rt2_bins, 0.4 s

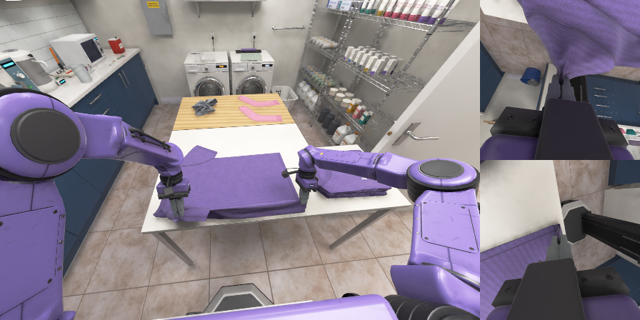R 458 -319 884, -42 0 -91, -91 -1 42, 4. L 405 187 979, -45 0 -89, 1 -100 0, 7. Base. Camera 130 -7 1526, 68 -6 -73, -9 -100 0

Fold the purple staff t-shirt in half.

0 117 128 128 129 113 128 252 95 129 121 128 108 128 236 128 128 128
